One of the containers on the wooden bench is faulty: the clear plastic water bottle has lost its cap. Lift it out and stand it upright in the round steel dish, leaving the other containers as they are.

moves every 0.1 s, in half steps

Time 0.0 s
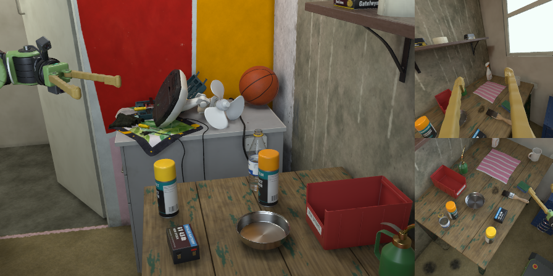C523 R442556462580507441441498420096e266488469

R497498500
R504504510
R516516526501500501500
R531528548504500504500
R541538563505502506500
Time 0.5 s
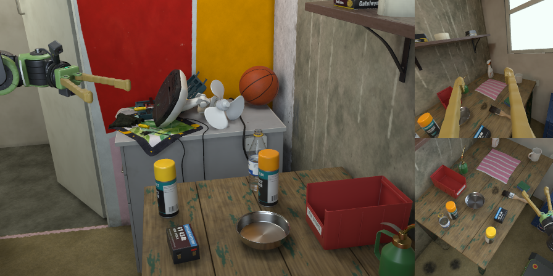C523 R447560470580509440440498420096e276485470

R547544574507502507500
R551546581507500510500
R548546581508500512500
R550548579511500512500
R551548578511500512500
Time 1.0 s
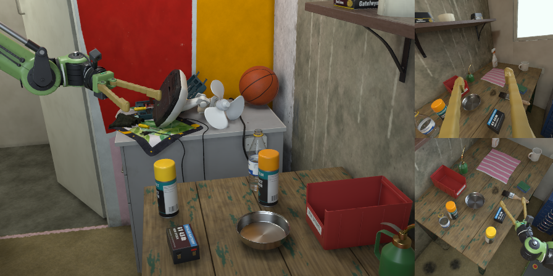C523 R462574492578520440439499421096e305481480

R549548578511500512500
R548548581511500512500
R550548579510502513500
R550548579510502513500
R551548578511500512500
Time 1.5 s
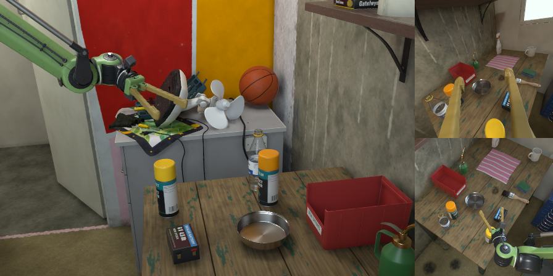C523 R476588514573534441438499422096e328485494

R551548578511500512500
R551548578511500512500
R551550578511500512500
R551550575511500512500
R554550575511500512500
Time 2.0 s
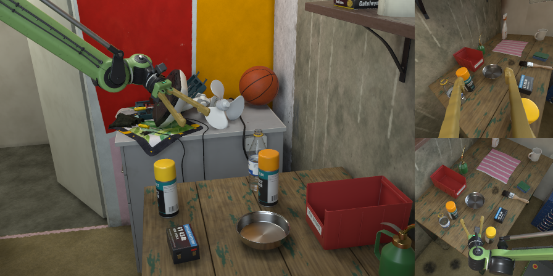C523 R492603536568547444437499422096e347493509

R554550575511502512500
R553550574510502510500
R554554572508500509500
R554554570508500509500
R557554567510500507500
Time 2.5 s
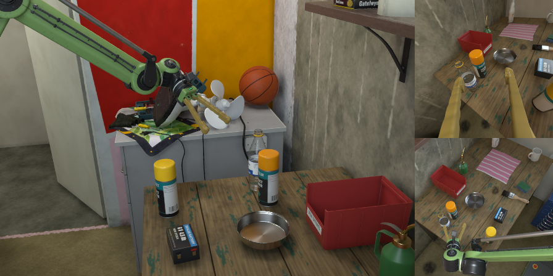C523 R508618556562557447435499424096e364507523

R559556560508500506500
R559556551505498506500
R550550533
R538536511503500500500
R521520499
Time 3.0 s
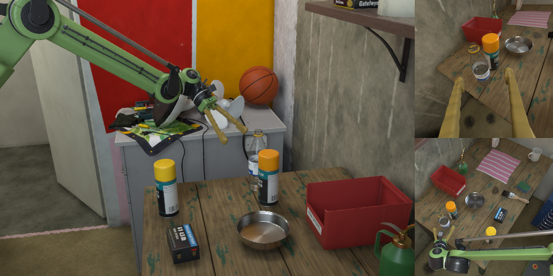C523 R522632565560561448435500424096e378522532

R507506499
hold
R497496500500498500500
hold
hold
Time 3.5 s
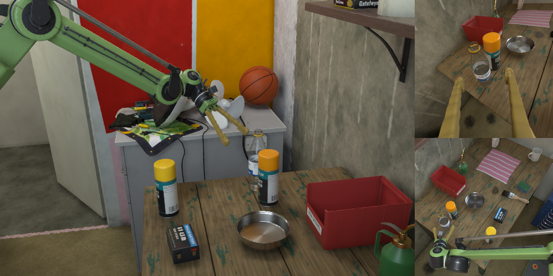C523 R522632565560561449436500423096e379522532

hold
hold
R496494501
hold
hold
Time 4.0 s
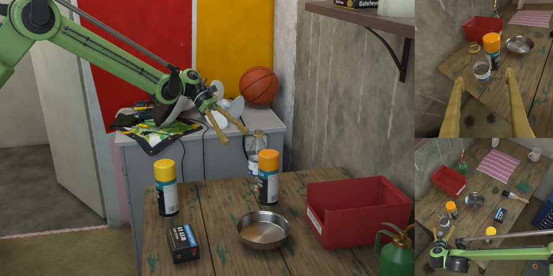C523 R522632565560561449436500423096e379522532

hold
R513510490
R530524480
R545538472
R551542466
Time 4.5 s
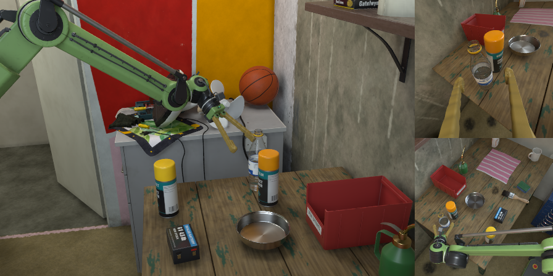C523 R528637562560561449436500423096e384526532

R549544465
R543540467500500500478
R530528474
R520518484
R509508492
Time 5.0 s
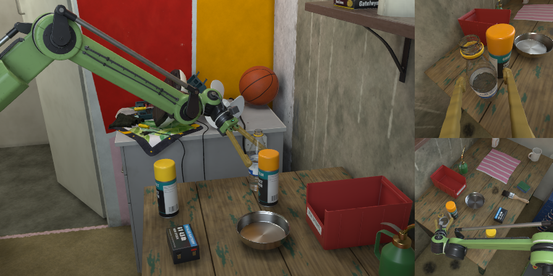C523 R539647554560561449436500424090e392535530

hold
hold
R497496500500500500484
hold
hold
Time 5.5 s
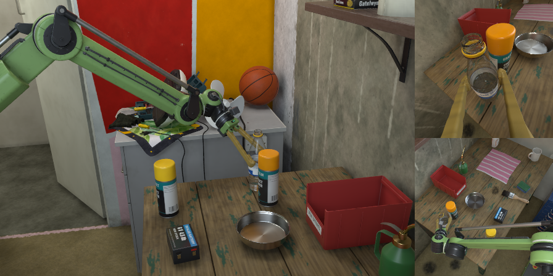C523 R539648554560561449436500423066e392535530

hold
hold
hold
hold
hold
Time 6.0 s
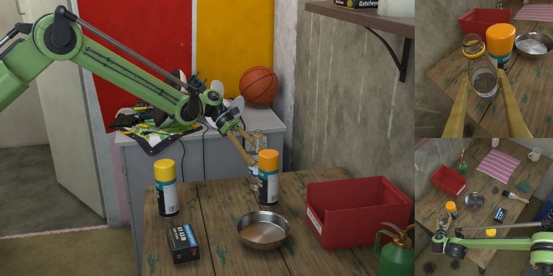C523 R539648554560561449436500423061e392535530

R490482495500500500496
R479468487
R460458472501494499500
R446456457500486500500
R437458441500480500500
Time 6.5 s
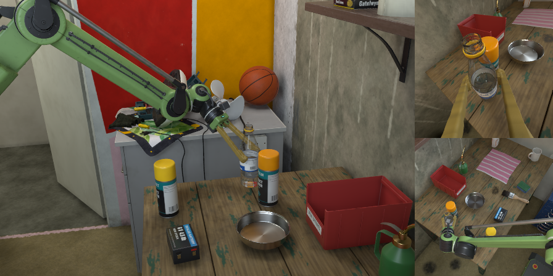C523 R530639546564561454442500419060e385524524

R436464429500476500500
R442468415500474500500
R453472409500472500500
R469476403499474501500
R485478399499476501500
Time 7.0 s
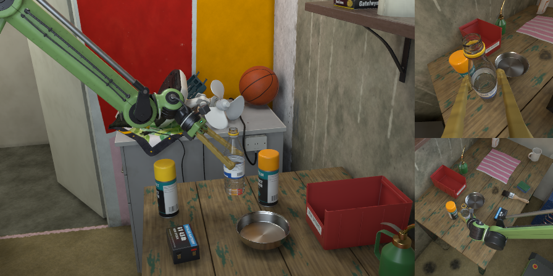C523 R518633524573562470462500407060e370504506

R503482398500476500500
R519486397499476499500
R536490401499478499500
R547492409499480499500
R555496421500484500500
